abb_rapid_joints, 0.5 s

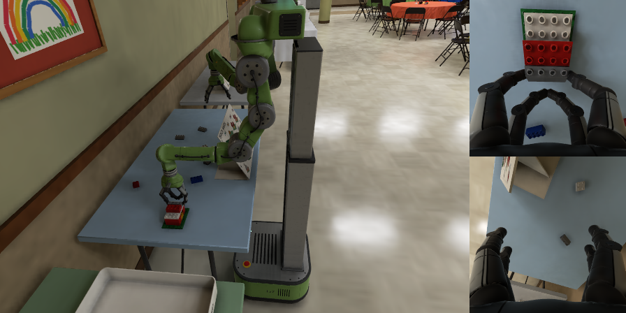R joints 46 -20 80 53 119 150 47, 358 -488 1043, 0 0 -100, 90 43 0, 126, tips 18 -74 147, 18 74 147, -18 74 147, -18 -74 147. L joints 5 -10 28 74 143 112 -40, 442 227 829, 1 0 -100, 100 3 1, 57, tips 18 35 146, 18 -38 146, -18 -5 147, -18 5 146. Torso joints 832. Base. Camera 0 1152 1680, 14 -83 -54, -99 -13 -6
T_ROB_R: MoveAbsJ [46.1,-19.7,79.6,53.5,118.5,149.7,46.7], vmax, fine, tool0;
T_ROB_R: g_MoveTo 126.1;
T_ROB_R: Set_thumb [18.4,-73.8,146.7];
T_ROB_R: Set_index [18.4,73.7,146.7];
T_ROB_R: Set_middle [-18.4,73.7,146.7];
T_ROB_R: Set_ring [-18.4,-73.7,146.7];
T_ROB_L: MoveAbsJ [4.8,-10.3,28.2,74.5,143.1,112.4,-40.1], vmax, fine, tool0;
T_ROB_L: g_MoveTo 56.8;
T_ROB_L: Set_thumb [18.2,34.6,145.9];
T_ROB_L: Set_index [18.4,-38.2,145.7];
T_ROB_L: Set_middle [-18.4,-4.6,146.7];
T_ROB_L: Set_ring [-18.4,4.8,146.3];
Set_torso [831.6];
Set_base [0.0,0.0,0.0];

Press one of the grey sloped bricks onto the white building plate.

T_ROB_R: MoveAbsJ [45.9,-19.6,79.8,53.3,118.3,149.8,46.7], vmax, fine, tool0;
T_ROB_R: Set_middle [-18.4,73.6,146.7];
T_ROB_R: Set_ring [-18.4,-73.6,146.7];
T_ROB_L: MoveAbsJ [5.0,-10.0,27.2,73.7,144.2,110.9,-39.6], vmax, fine, tool0;
T_ROB_L: g_MoveTo 42.1;
T_ROB_L: Set_thumb [18.3,8.7,138.4];
T_ROB_L: Set_index [18.4,1.0,133.5];
T_ROB_L: Set_middle [-18.4,29.7,123.0];
T_ROB_L: Set_ring [-18.4,-29.1,122.8];
Set_torso [830.6];
Set_base [0.0,0.1,0.0];
